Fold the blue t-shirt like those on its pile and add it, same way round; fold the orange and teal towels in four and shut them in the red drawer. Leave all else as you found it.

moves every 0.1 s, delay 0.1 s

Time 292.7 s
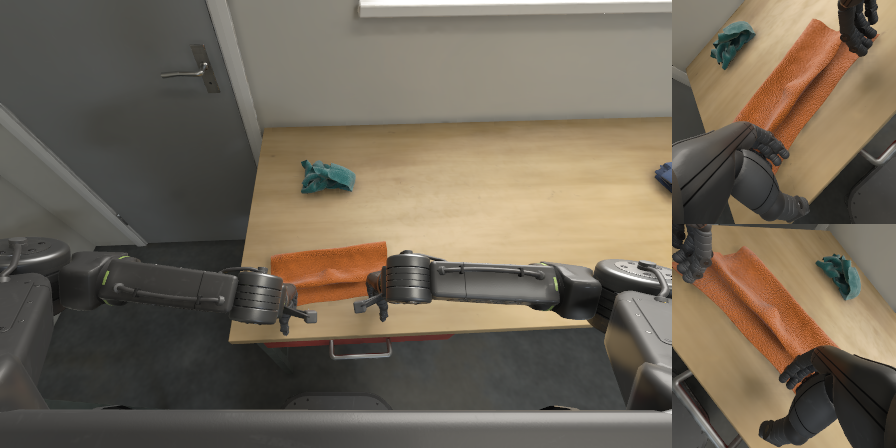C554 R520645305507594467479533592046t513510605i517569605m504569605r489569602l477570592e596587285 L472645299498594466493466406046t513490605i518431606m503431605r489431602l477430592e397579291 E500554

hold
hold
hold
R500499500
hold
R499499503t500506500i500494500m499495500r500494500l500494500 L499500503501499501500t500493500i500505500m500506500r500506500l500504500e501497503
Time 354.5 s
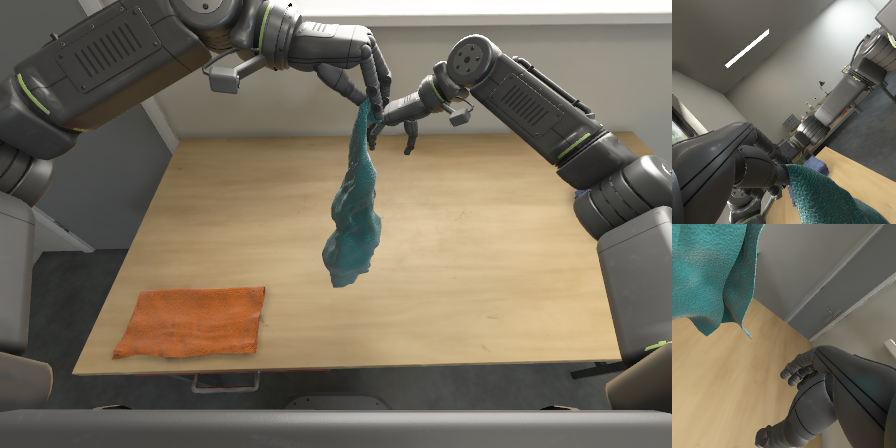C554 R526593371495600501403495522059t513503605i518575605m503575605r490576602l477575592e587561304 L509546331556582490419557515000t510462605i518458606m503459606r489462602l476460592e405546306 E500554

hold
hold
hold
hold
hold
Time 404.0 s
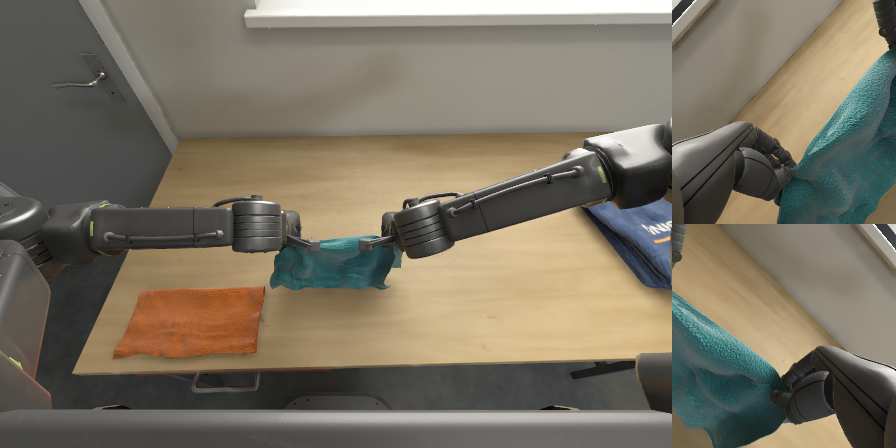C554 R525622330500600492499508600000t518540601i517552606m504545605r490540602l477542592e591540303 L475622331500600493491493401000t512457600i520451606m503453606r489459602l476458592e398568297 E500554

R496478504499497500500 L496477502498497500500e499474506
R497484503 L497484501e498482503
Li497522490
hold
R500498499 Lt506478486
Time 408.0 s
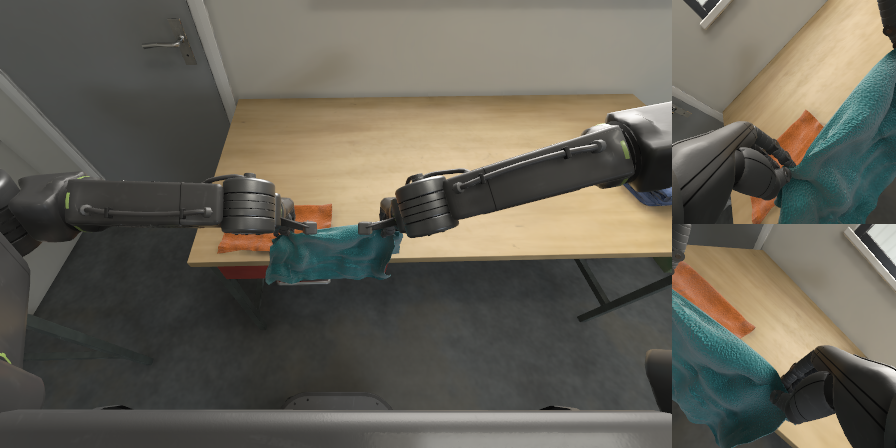C554 R523614331501600491496509600000t518540601i517552606m504545605r490540602l477542592e591534302 L473614332500600491494491401000t511457600i519451606m501453606r489460602l476458592e397558300 E500554

hold
hold
hold
hold
hold
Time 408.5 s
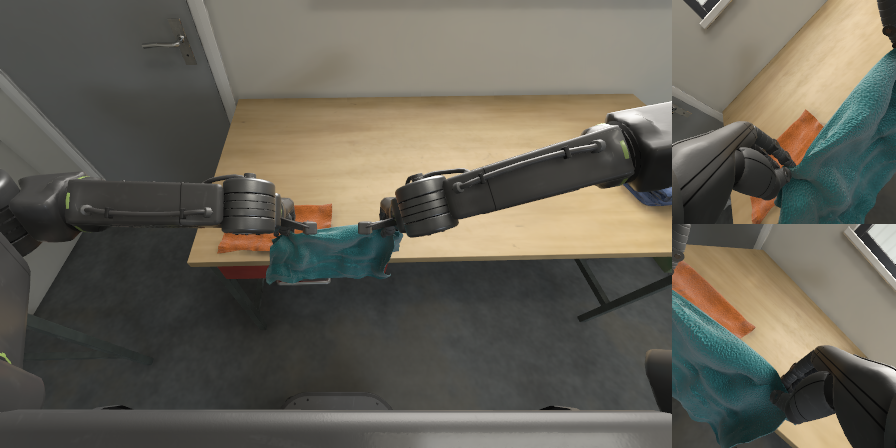C554 R523614331501600491496509600000t518540601i517552606m504545605r490540602l477542592e591534302 L473615332500600491494491401000t511457600i519451606m501453606r489460602l476458592e397558300 E500554

hold
hold
hold
hold
hold
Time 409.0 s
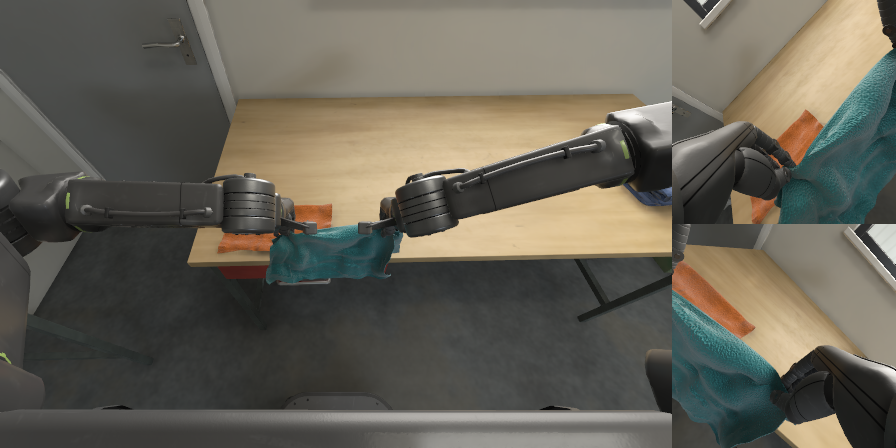C554 R523614331501600491496509600000t518540601i517552606m504545605r490540602l477542592e591534302 L473615332500600491494491401000t511457600i519451606m501453606r489460602l476458592e397558300 E500554

hold
hold
hold
hold
hold
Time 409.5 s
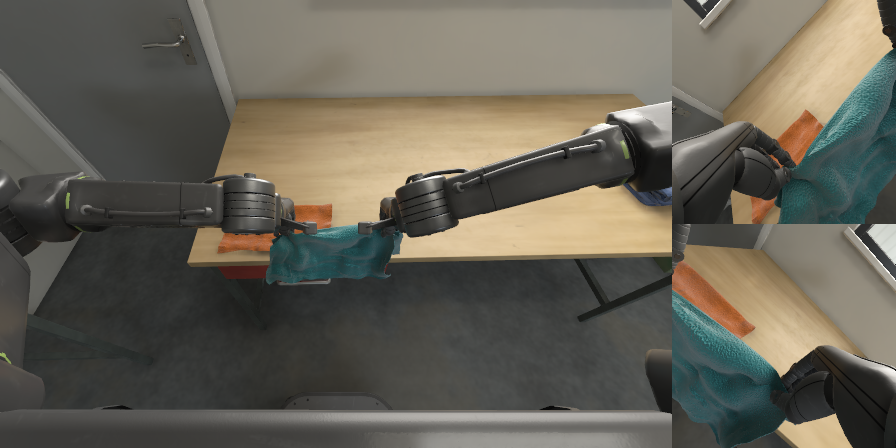C554 R523614331501600491496509600000t518540601i517552606m504545605r490540602l477542592e591534302 L473615332500600491494491401000t511457600i519451606m501453606r489460602l476458592e397558300 E500554

hold
hold
hold
R500501499 L500501499
R500507499e500508500 L500507499e500508500
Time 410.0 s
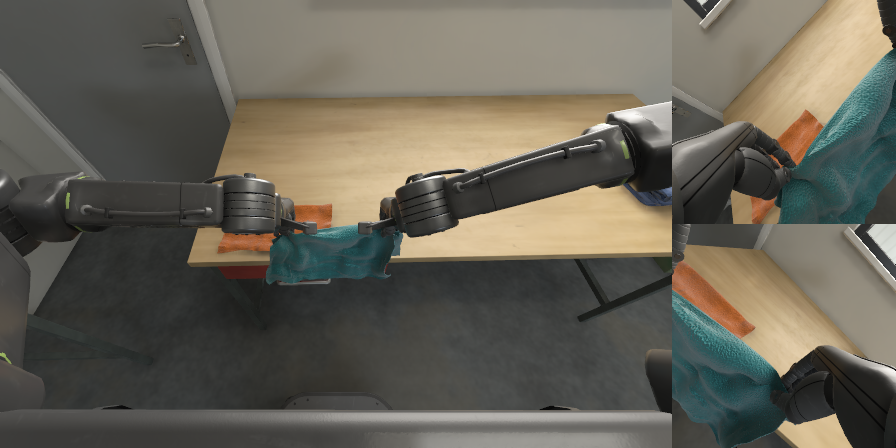C554 R523614331501600491496509600000t518540601i517552606m504545605r490540602l477542592e591534302 L473615332500600491494491401000t511457600i519451606m501453606r489460602l476458592e397558300 E500554

R500516499e500517500 L500516499e500517500
R500526499e500526501 L500526499e500526500
R500531499e499531501 L500531499e501530500
R500533499e499532501 L500533499e501531500
R500532499e499532501 L500531499e501531500
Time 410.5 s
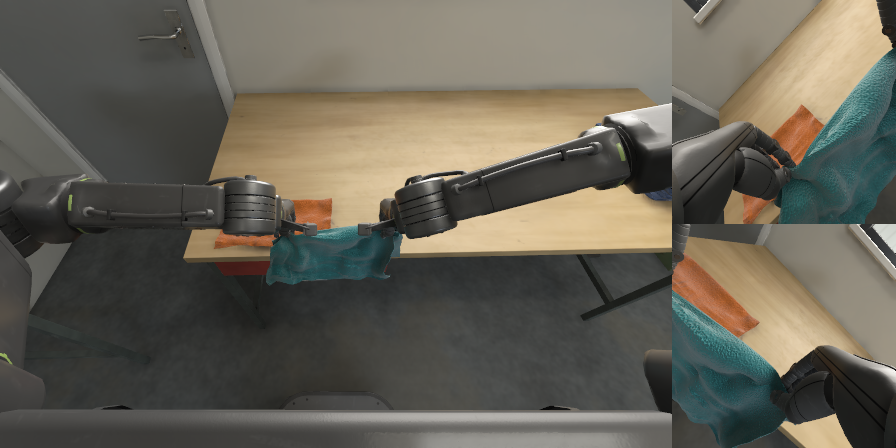C554 R523616331501600491496509600000t518540601i517552606m504545605r490540602l477542592e591533303 L473616332500600491494491401000t511457600i519451606m501453606r489460602l476458592e397558300 E500554

R500529499e500529500 L500529499e500529500
R500528499e500529500 L500528499e500529500
R500526499e500528500 L500526499e500528500
R500521499e501523499 L500521499e500524501
Re501515499 Le500516501
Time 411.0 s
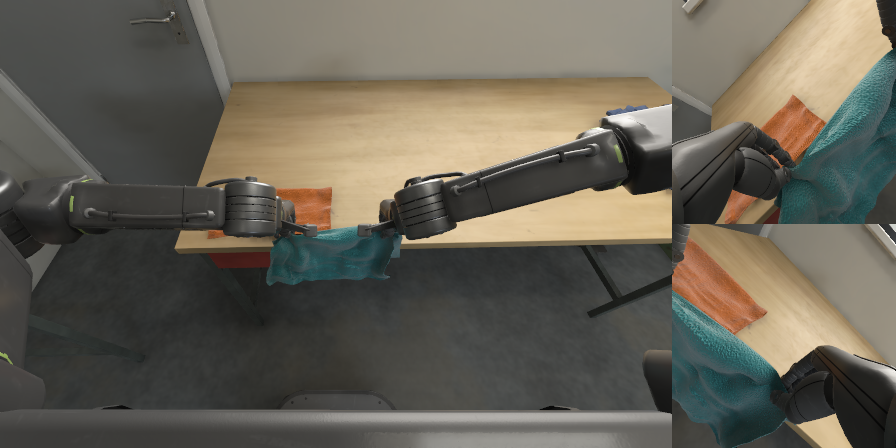C554 R523616331501600491496509600000t518540601i517552606m504545605r490540602l477542592e591534303 L473616332500600491494491401000t511457600i519451606m501453606r489460602l476458592e397558300 E500554

hold
hold
hold
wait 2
R505501498 L505501498e505499504
R511501496 L510501497e509495508
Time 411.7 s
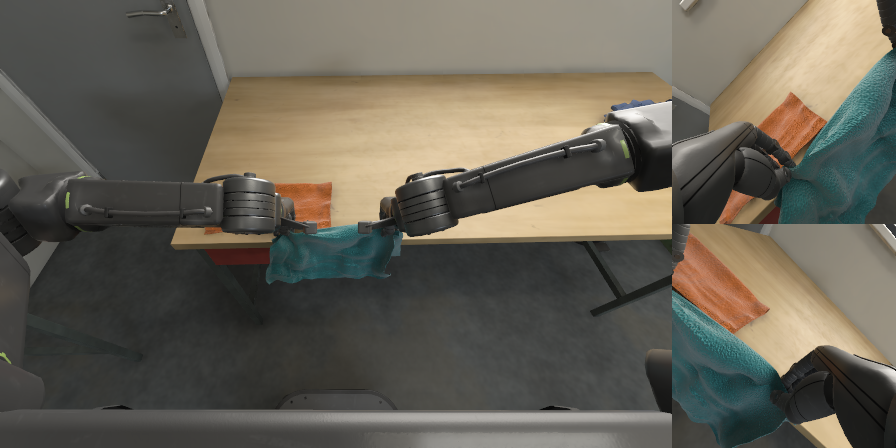C554 R523614331501600491496509600000t518540601i517552606m504545605r490540602l477542592e591534302 L473614332500600491494491401000t511457600i519451606m501453606r489460602l476458592e397558300 E500554

R520502494 L519502495e518491515
R526503493 L526503494e525490519
R530504492e529509479 L530504493e531487522
R532505493e532515475 L532504493e533488521
R533505493e534519471 L532504493e533490519
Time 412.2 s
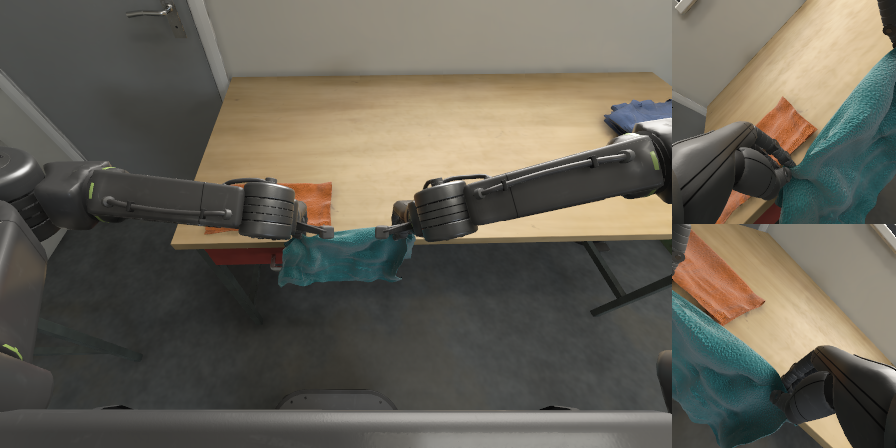C554 R530615330501600491496509600000t518540601i517552606m504545605r490540602l477542592e598535298 L481616330500600491494491401000t511457600i519451606m501453606r489460602l476458592e404555305 E500554

R533505494e533520469 L532504494e536490518
R533505495e530516468 L532504495e536489516
R532504495e527515468 L532504495500501500500e538488515
R532504496e525514467 L532504496e539487513
R533504497 L532503497e540485512
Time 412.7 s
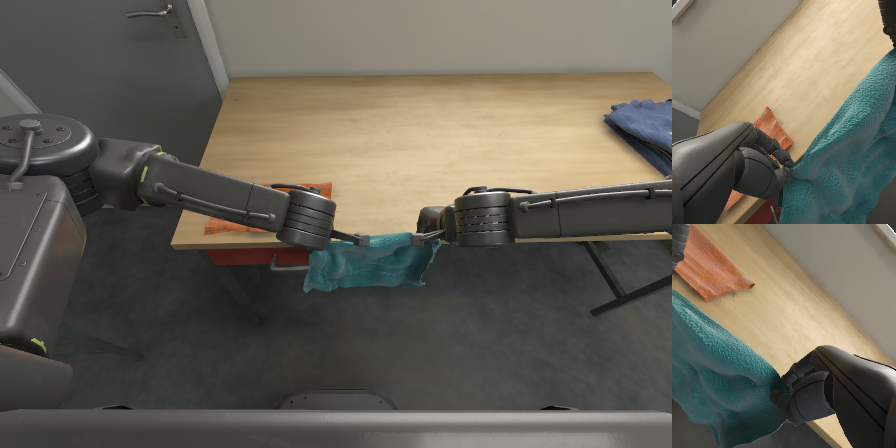C554 R543617328500600491496509600000t518540601i517552606m504545605r490540602l477542592e610542285 L493618328499600491494491401000t511457600i519451606m501453606r489460602l476458592e419551313 E500554

R533504498 L532503498e540485510
R533504499499500500500 L532503499499500500500e538491508
R532504500498500500500e515506472 L532505500e535497507
R530507503497500499500e512508477 L530507503498500500500
R525510510496501499500 L524510509496500499500
